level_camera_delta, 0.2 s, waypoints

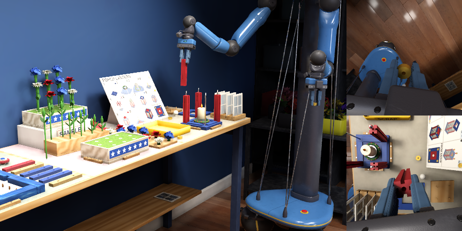R 64 247 2669, -13 96 -24, -91 -2 41, 25. L 702 417 2289, -3 100 -5, -99 -3 -10, 24. Base. Camera 1425, 0 21 98, 100 0 0

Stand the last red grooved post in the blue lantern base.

R527492449499494500491 L500500500500500500477 B500500500
